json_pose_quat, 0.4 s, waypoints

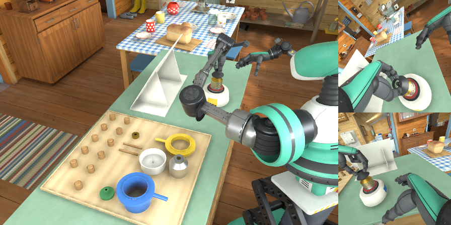R 650 -106 140, -28 71 -65, 92 39 4, 96, tips 15 -12 123, 21 106 124, 4 106 125, -13 107 122, -28 104 102. L 635 79 186, -1 -2 -100, -97 24 1, 23, tips 16 -25 124, 23 -62 125, 6 -63 125, -10 -43 56, -22 -42 51. Base. Camera -385 715 858, 73 -27 -63, -35 -94 0
{"right": {"position": [0.650, -0.106, 0.140], "rotation": [0.339, -0.495, -0.762, -0.244], "gripper": 0.096, "thumb": [0.015, -0.012, 0.123], "index": [0.021, 0.106, 0.124], "middle": [0.004, 0.106, 0.125], "ring": [-0.013, 0.107, 0.122], "little": [-0.028, 0.104, 0.102]}, "left": {"position": [0.635, 0.079, 0.186], "rotation": [0.008, 0.617, -0.787, 0.003], "gripper": 0.023, "thumb": [0.016, -0.025, 0.124], "index": [0.023, -0.062, 0.125], "middle": [0.006, -0.063, 0.125], "ring": [-0.010, -0.043, 0.056], "little": [-0.022, -0.042, 0.051]}, "base": [0.000, 0.000, 0.000]}

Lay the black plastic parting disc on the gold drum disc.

{"right": {"position": [0.649, -0.105, 0.139], "rotation": [0.336, -0.497, -0.763, -0.240]}, "left": {"position": [0.635, 0.079, 0.162], "gripper": 0.009, "thumb": [0.017, -0.035, 0.122], "index": [0.022, -0.057, 0.124], "middle": [0.006, -0.058, 0.124], "little": [-0.021, -0.041, 0.052]}}
